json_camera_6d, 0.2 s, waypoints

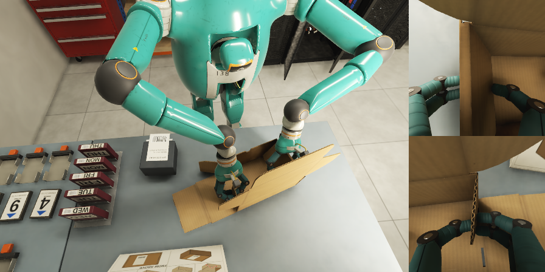R 97 204 680, 19 86 48, -95 29 -14, 0, tips 0 -11 129, 12 6 131, -12 4 130. L 283 123 726, 2 85 52, -95 18 -27, 46, tips 0 32 130, 12 -31 131, -12 -31 130. Base. Camera 717, -3 -53 -85
{"right": {"position": [0.097, 0.204, 0.680], "rotation": [0.262, 0.426, -0.866, -0.946, 0.289, -0.145], "gripper": 0.000, "thumb": [0.000, -0.011, 0.129], "index": [0.012, 0.006, 0.131], "middle": [-0.012, 0.004, 0.130]}, "left": {"position": [0.283, 0.123, 0.726], "rotation": [0.324, 0.489, -0.810, -0.946, 0.184, -0.268], "gripper": 0.046, "thumb": [0.000, 0.032, 0.130], "index": [0.012, -0.031, 0.131], "middle": [-0.012, -0.031, 0.130]}, "base": [0.000, 0.000, 0.000]}

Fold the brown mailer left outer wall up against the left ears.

{"right": {"position": [0.098, 0.205, 0.682], "rotation": [0.266, 0.424, -0.866, -0.945, 0.293, -0.147], "gripper": 0.000, "thumb": [0.000, -0.003, 0.125], "index": [0.012, -0.004, 0.123], "middle": [-0.012, -0.003, 0.127]}, "left": {"position": [0.284, 0.124, 0.726], "rotation": [0.324, 0.489, -0.810, -0.946, 0.183, -0.268], "gripper": 0.042, "thumb": [0.000, 0.030, 0.129], "index": [0.012, -0.029, 0.130], "middle": [-0.012, -0.029, 0.130]}, "base": [0.000, 0.000, 0.000]}
